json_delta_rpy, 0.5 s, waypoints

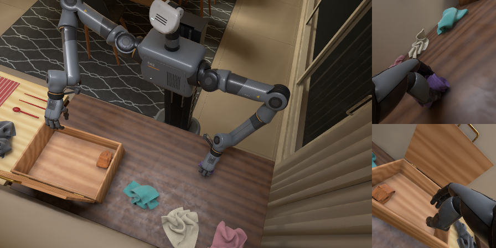R 515 -356 1043, 4 1 -100, 99 12 4, 34, tips 17 22 123, 26 72 124, 6 72 125, -15 72 121. L 358 352 818, 2 0 -100, -100 6 -2, 24, tips 17 -28 123, 25 -68 125, 6 -68 124, -14 -63 121. Base. Camera 774 319 2074, -44 -12 -89, -40 91 8

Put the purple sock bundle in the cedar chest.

{"right": {"position": {"x": -0.3, "y": -0.3, "z": 0.0}, "thumb": {"thumb_x": 0.1, "thumb_y": -0.1, "thumb_z": 0.0}, "index": {"index_x": -0.4, "index_y": 0.1, "index_z": 0.0}, "ring": {"ring_x": 0.4, "ring_y": 0.1, "ring_z": 0.0}}, "left": {"position": {"x": 4.0, "y": 0.8, "z": 26.8}, "rotation": {"roll": 0.3, "pitch": 3.8, "yaw": 0.0}, "grip": 0.24, "thumb": {"thumb_x": -0.3, "thumb_y": -0.6, "thumb_z": -0.1}, "index": {"index_x": 0.0, "index_y": 0.8, "index_z": -0.6}, "middle": {"middle_x": 0.0, "middle_y": 0.6, "middle_z": -0.1}, "ring": {"ring_x": -0.1, "ring_y": 0.5, "ring_z": -0.3}}}
